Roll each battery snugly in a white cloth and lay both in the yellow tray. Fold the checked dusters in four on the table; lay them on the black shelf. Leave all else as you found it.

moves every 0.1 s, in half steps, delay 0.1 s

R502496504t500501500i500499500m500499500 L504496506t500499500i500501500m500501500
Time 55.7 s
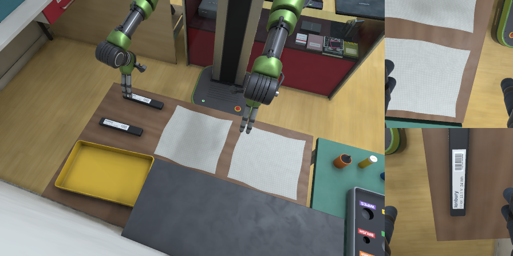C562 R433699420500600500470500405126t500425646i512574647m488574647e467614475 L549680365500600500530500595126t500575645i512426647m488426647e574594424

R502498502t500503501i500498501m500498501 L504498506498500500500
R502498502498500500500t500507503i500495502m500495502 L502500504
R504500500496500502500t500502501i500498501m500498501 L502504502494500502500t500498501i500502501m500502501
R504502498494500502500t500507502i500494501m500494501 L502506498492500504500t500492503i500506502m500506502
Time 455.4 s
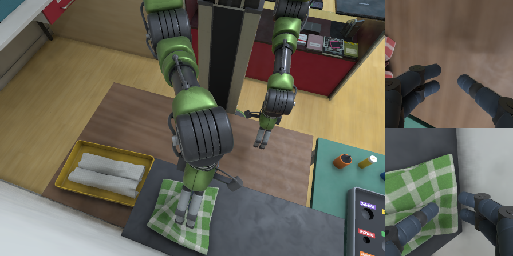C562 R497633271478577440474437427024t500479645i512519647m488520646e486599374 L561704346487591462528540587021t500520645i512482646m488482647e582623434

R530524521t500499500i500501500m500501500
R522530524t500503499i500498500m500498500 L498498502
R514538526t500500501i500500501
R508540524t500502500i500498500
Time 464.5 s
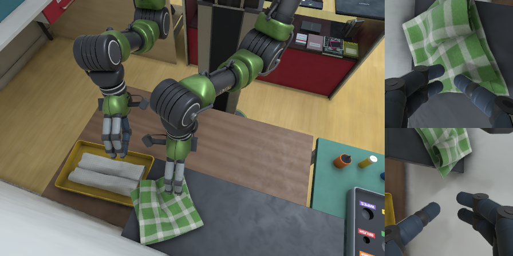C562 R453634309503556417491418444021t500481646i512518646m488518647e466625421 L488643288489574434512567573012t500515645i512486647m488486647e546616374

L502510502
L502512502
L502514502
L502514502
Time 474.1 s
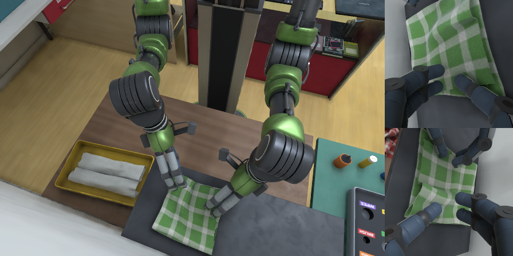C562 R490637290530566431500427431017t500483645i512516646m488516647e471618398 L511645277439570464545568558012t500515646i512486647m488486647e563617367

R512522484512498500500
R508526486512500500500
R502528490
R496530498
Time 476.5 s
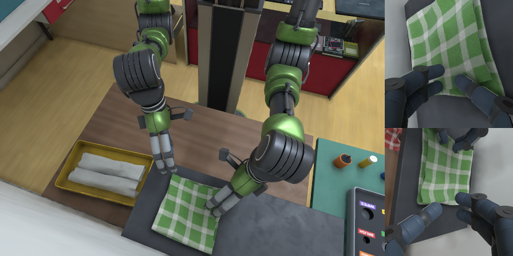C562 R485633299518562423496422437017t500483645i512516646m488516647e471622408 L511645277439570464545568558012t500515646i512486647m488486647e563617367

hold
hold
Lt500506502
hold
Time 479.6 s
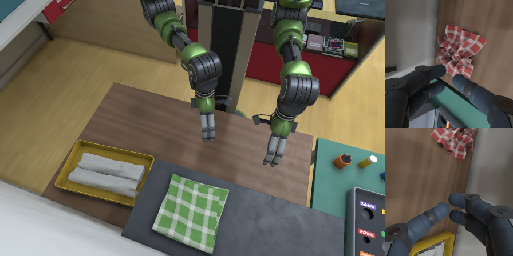C562 R511674337506571430505430429003t500490644i512510646m488509646e470627441 L557672315479571433520570568008t500513645i512488646m488488647e579625426

R516594506512496504500 L516600502512494496500
R514592504512498502500 L512598502512496496500
R512582502510498502500 L508590504510496496500
R508568502508498500500 L504572502508498496500
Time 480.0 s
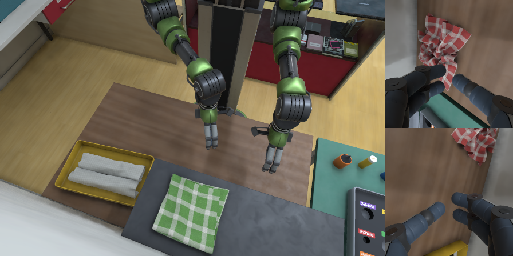C562 R514690337506576435507435424008t500487645i512512646m488512647e472627437 L560688315483576437520565573008t500513645i512488646m488488647e578626422

R506550502506498500500 L502554504506500498500
R504530504 L500532502
L500516502502500500500
L498504502
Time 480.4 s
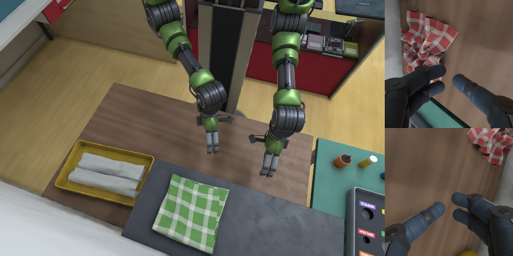C562 R515700337506578438508438422008t500487645i512512646m488512647e474627433 L561699315484579440520562576008t500513645i512488646m488488647e578626419

hold
hold
L500498502
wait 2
R498498502
L500498504
R496500502
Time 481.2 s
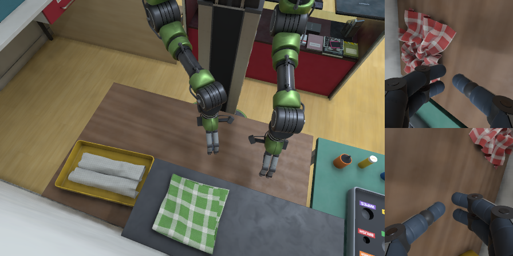C562 R515700338507579439508438422008t500487645i512512646m488512647e474627433 L561699315484579440520561576008t500513645i512488646m488488647e577627419

R498500502
hold
hold
B500501500
B500508500
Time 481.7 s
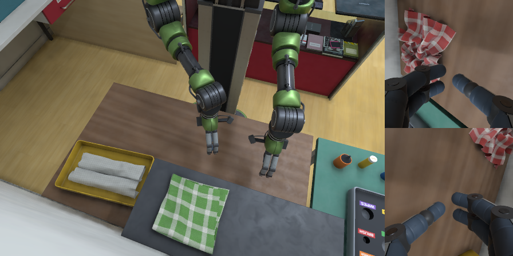C562 R515700338507579439508438422008t500487645i512512646m488512647e474627433 L561699315485579440520561576008t500513645i512488646m488488647e577627419

B500521500
B500534500
B500545500
B501551501
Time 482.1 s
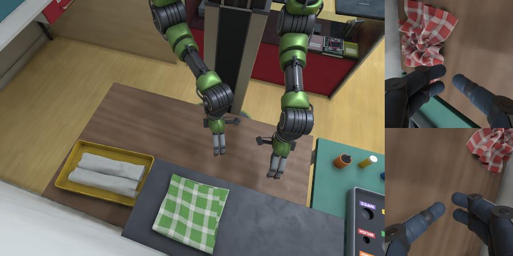C562 R523700335507579438508438422008t500487645i512512646m488512647e482627431 L569699313485579440521561576008t500513645i512488646m488488647e585626416

B501551501
L500498500 B500545500
B500535500
B500522500
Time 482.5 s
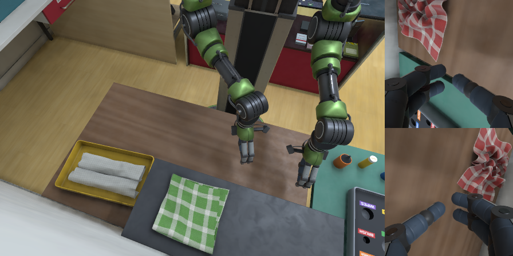C562 R546700327506579439509439422008t500487645i512512646m488512647e502627424 L592700305484579441520561576008t500513645i512488646m488488647e606627410

hold
hold
hold
hold
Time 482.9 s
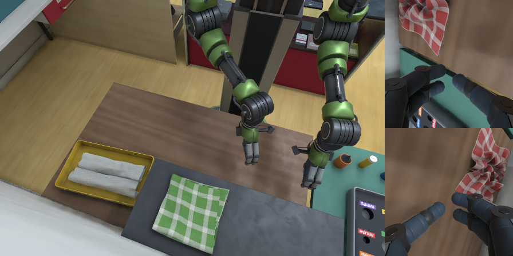C562 R548700327507579439508438422008t500487645i512512646m488512647e507627423 L594699305485579440520562576008t500513645i512488646m488488647e611626408

hold
hold
L504500502
R500498502
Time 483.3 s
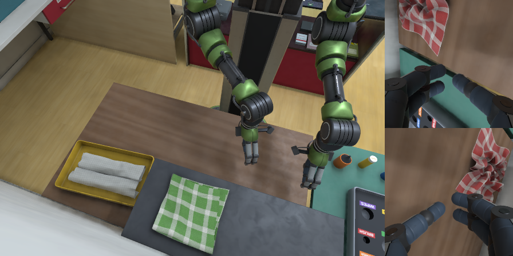C562 R548700327507579439508438422008t500487645i512512646m488512647e507627422 L595699304485579440520561576008t500513645i512488646m488488647e611627408

hold
hold
hold
hold
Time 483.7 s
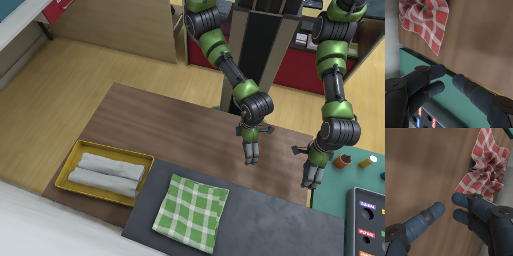C562 R548700327507579439508438422008t500487645i512512646m488512647e507627422 L594699305485579440520562576008t500513645i512488646m488488647e611627408

hold
R500502496 L500502496
R498504490 L498504490
R498508482 L494508480
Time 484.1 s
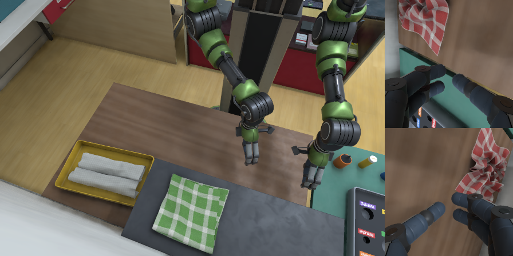C562 R548700326507579439508438422008t500487645i512512646m488512647e507627422 L594699304485579440520562576008t500513645i512488646m488488647e611627408

R496510474 L492512472
R495516466500498500500 L489516464
R495518460 L487520456
R495520456 L487522454
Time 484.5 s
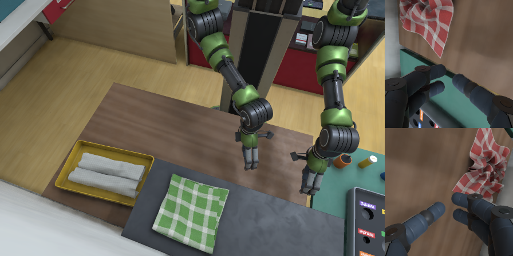C562 R548703322507579439509438422008t500487645i512512646m488512647e509627419 L593702299485579440520562576008t500513645i512488646m488488647e610627403

R495520456 L487522452
R493520456500498500500 L487522454
R493522456 L487522454
R493522456 L487524454
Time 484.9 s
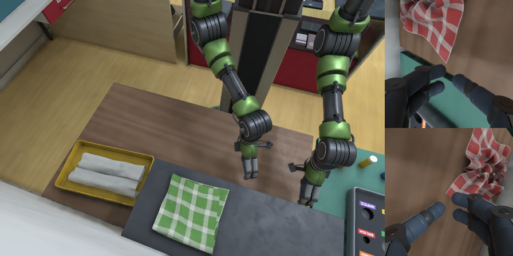C562 R547706314507579439509438422008t500487645i512512646m488512647e512625411 L591706291485579441520561576008t500513645i512488646m488488647e609627394

R493522454 L487524452
R493520452500498500500 L487524450
R493522452 L487522450
R491522452500498500500 L485522450
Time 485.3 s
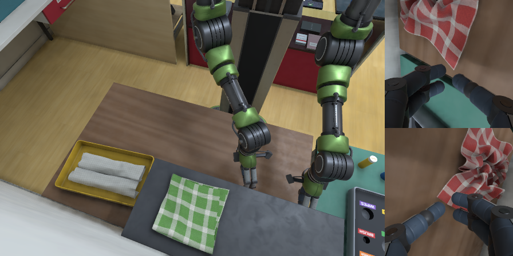C562 R546710306508579439510438422008t500487645i512512646m488512647e514623403 L589710283485579440520562576008t500513645i512488646m488488647e607627385

R493522452500498500500 L485524452
R493524458 L487526456
R495528462 L489530464
R497534472 L492532474
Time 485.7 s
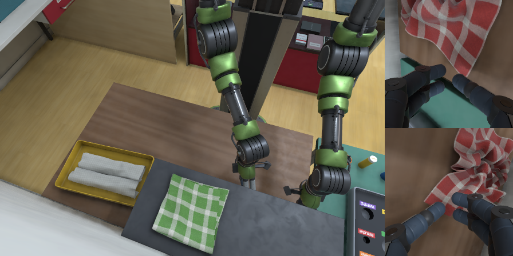C562 R545714298509579439511438422008t500487645i512512646m488512647e517619392 L587714275485579440520562576008t500513645i512488646m488488647e605624374

R500534480 L494534482
R500528492 L496530490
R500520498 L498522496
R498512502
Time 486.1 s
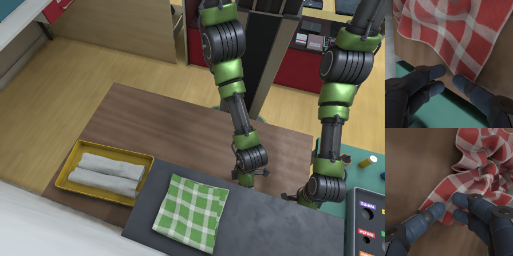C562 R545720294509579439511438422008t500487645i512512646m488512647e520612381 L586720271485579440520561576008t500513645i512488646m488488647e604622366

hold
hold
R498498504
hold
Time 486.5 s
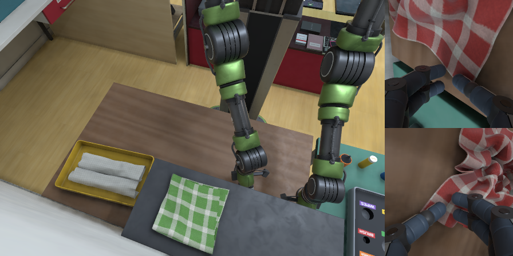C562 R545721295509579439511438422007t500488645i512512646m488512647e521610377 L586721271485579440520562576008t500513645i512488646m488488647e604621365

Rt500498501
L498500502
R500498504 L498502504
hold
R500500504t500497501
R498500506
R496498510 L498500504t500502500
